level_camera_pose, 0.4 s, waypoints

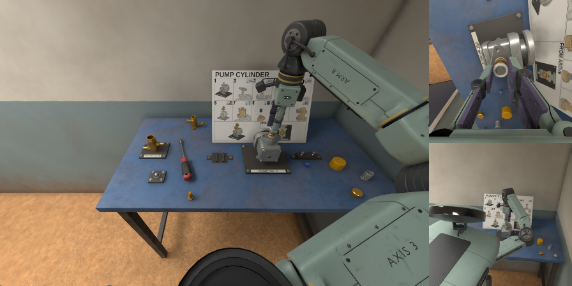R 202 321 428, 0 100 0, 23 0 97, 22. Base. Camera 494, 0 69 73, 100 0 0
R550580357500600500523500597022 B500500500

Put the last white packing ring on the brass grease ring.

R550584357500600500523500597016
